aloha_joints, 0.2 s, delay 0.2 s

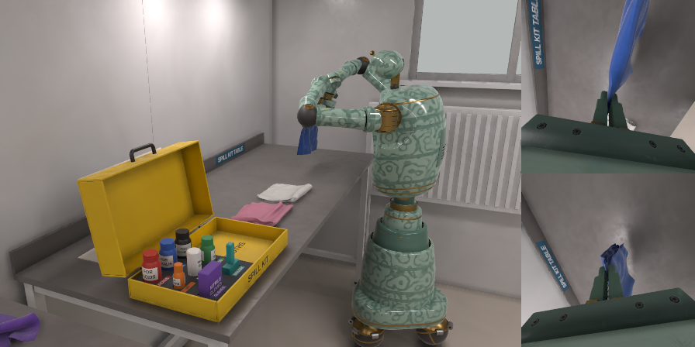R joints 137 23 -110 112 -104 85 -29, 470 -65 246, 34 0 -94, -94 1 -34, 4. L joints 100 28 -68 115 132 -138 45, 473 96 246, 34 0 -94, -94 -1 -34, 5. Torso joints 289. Base. Camera -259 2127 667, 41 -86 -30, -90 -43 -1
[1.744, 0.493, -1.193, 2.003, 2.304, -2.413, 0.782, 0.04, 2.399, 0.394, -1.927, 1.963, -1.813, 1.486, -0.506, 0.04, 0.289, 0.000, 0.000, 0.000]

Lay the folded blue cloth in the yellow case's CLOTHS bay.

[1.742, 0.497, -1.191, 2.005, 2.301, -2.412, 0.780, 0.01, 2.399, 0.391, -1.926, 1.960, -1.812, 1.487, -0.507, 0.00, 0.289, -0.003, 0.038, -0.001]
